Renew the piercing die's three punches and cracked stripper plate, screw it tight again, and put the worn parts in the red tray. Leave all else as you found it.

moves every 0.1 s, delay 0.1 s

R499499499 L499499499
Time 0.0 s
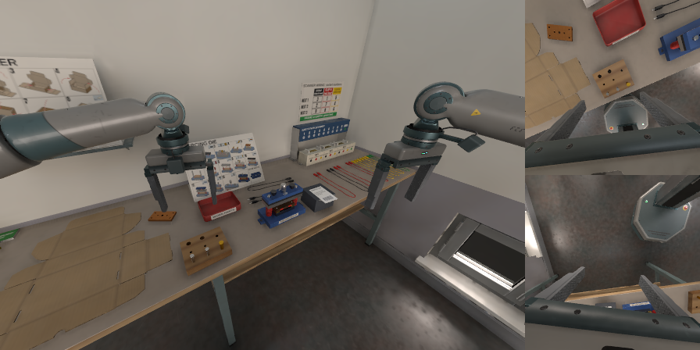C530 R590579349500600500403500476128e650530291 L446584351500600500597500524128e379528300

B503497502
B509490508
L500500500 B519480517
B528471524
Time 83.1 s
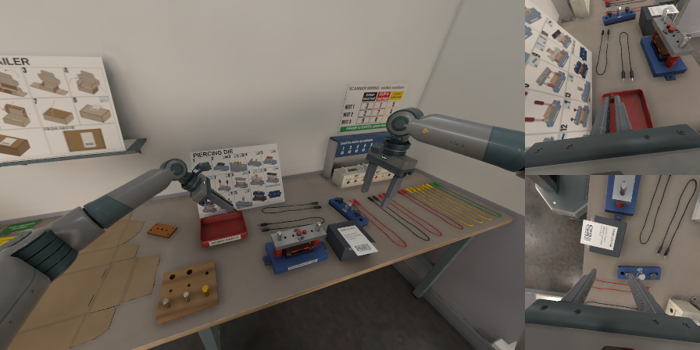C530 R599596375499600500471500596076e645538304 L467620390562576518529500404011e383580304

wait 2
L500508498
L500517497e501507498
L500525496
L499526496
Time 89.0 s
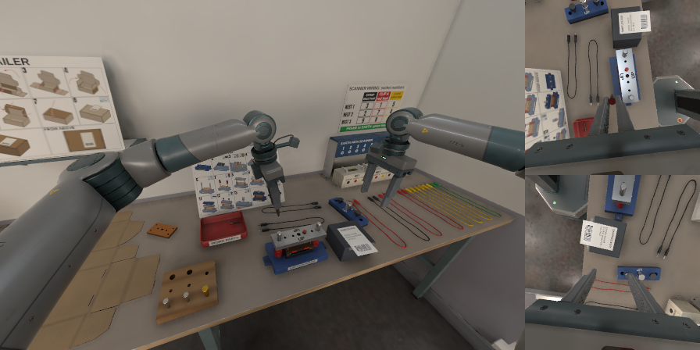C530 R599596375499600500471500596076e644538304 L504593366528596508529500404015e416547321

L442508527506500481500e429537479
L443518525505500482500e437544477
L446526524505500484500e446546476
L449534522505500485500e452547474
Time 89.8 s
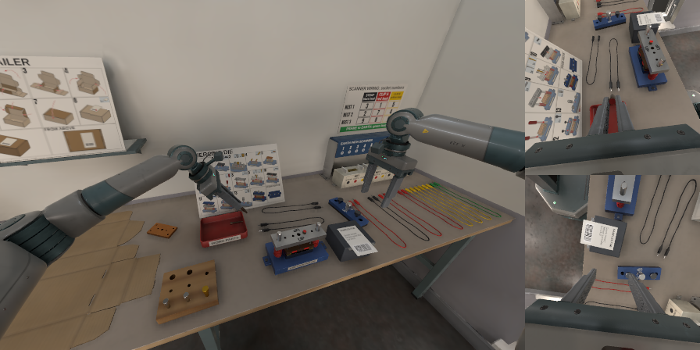C530 R599596375499600500471500596076e645538304 L473613381559579517529499404015e382575305

L480532507
L490521503
hold
L499503499
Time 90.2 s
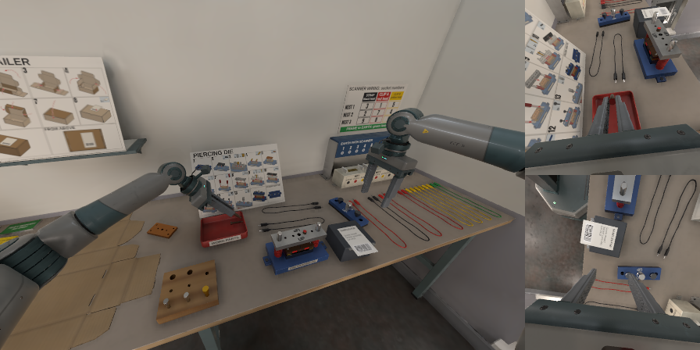C530 R599596375499600500471500596076e645538304 L469620383562576519529500404015e379582301

hold
hold
hold
L499508499
L499517499
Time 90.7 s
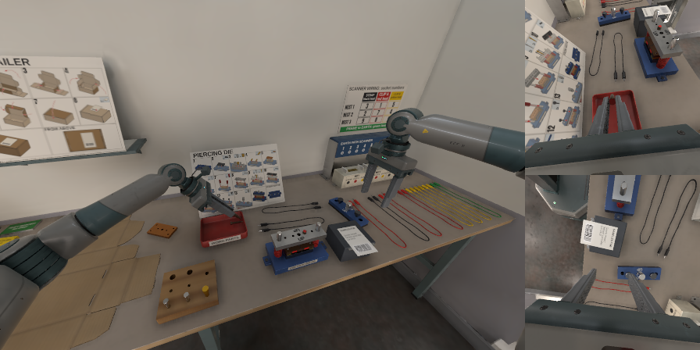C530 R599596375499600500471500596076e645538304 L469620383562577519529500404015e379582301

L499525498
L499526498
L500522498
L500517499
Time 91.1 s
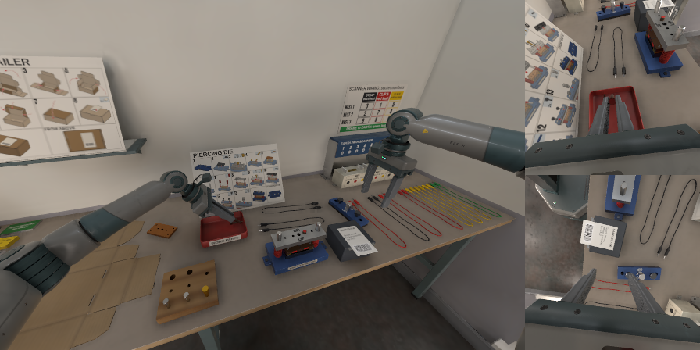C530 R599596375499600500471500596076e645538304 L469628383562577518529499404015e380587300

L500510499
L499505499500500500513
hold
hold
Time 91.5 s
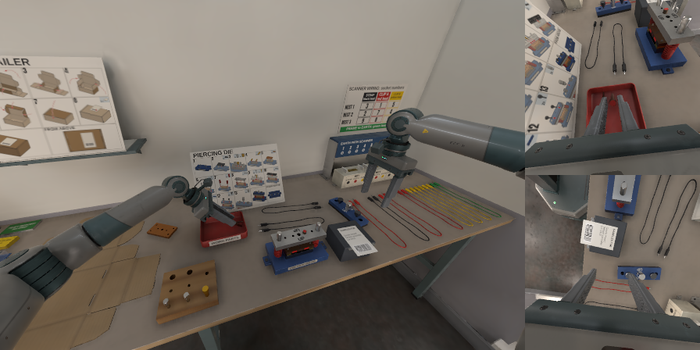C530 R599596375499600500471500596076e645538304 L469631383562577518529499404028e380589300

hold
hold
hold
L506486496500500502500e502488506
L513474493499500504500e505478511
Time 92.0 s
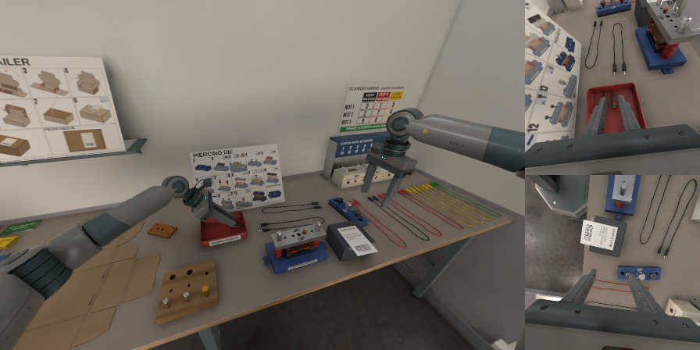C530 R599596375500600500471500596076e645538304 L469631383561577518529499404028e380588300

L526461488498500507500
L535457484497500510500
L543455481497500512500
L546455480496500514503
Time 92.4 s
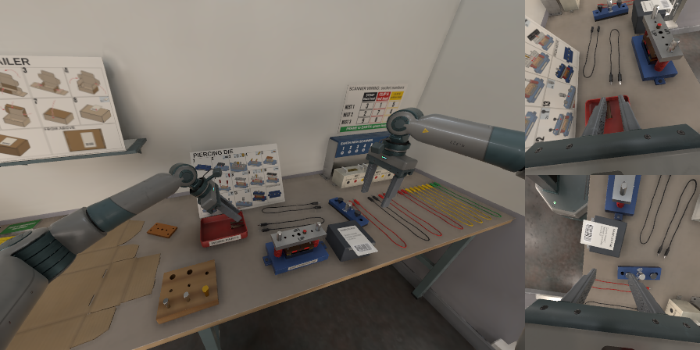C530 R599596375500600500471500596076e645538304 L481616378552584516529500404028e385577307

L549459478496500514500
L552465476496501515500
L556476475495500516500
Re498500503 L558485474495500518500e571460527
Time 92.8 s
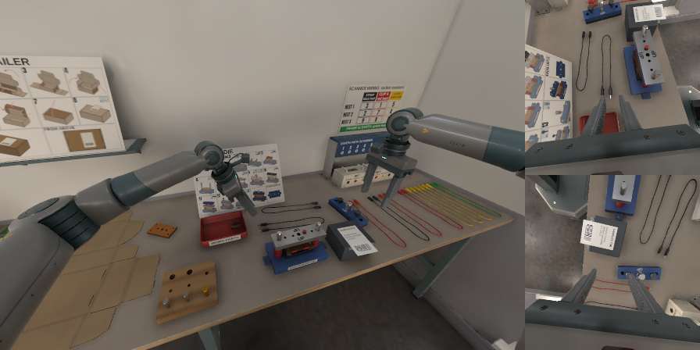C530 R599596375500600500471500596076e645538304 L496607372540591512529500404031e400563316

L560493473494500519500e579463523
Re499498501 L561497472495500519500
L561499472495500518500
L560499472495500518500
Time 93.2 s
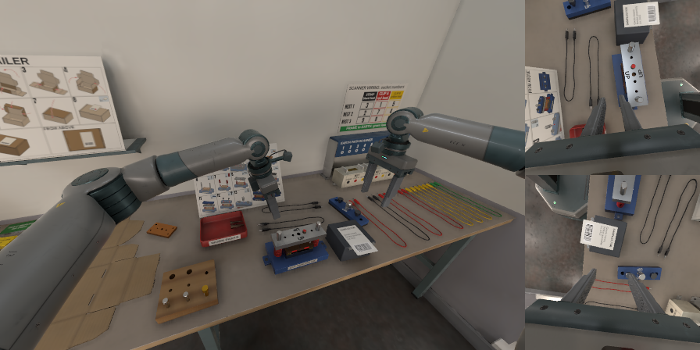C530 R599596375500600500471500596076e644538304 L518605363518598505529500404031e425551323

L558502473495500518500
L553506475495500517500
L539517481497500512500
L524526488
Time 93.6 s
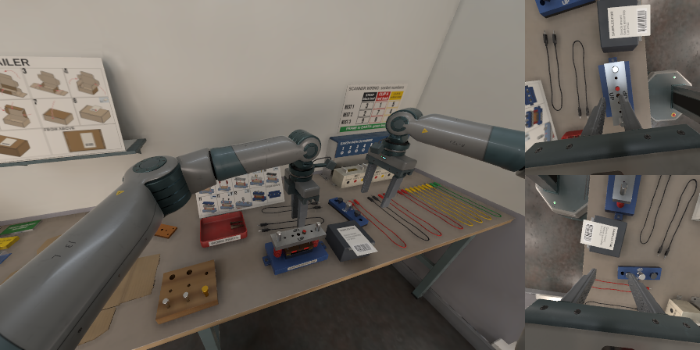C530 R598596375499600500471500596076e644538304 L532608356502600500529500404031e453547323

L510528494
L502523497
L500514498
L500507498
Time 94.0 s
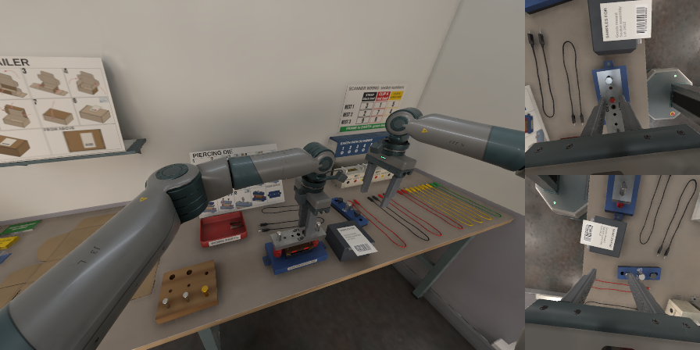C530 R598596375500600500471500596076e644538304 L535616355500600500529500404031e456552323

hold
hold
L499499499500500500469
L499499499
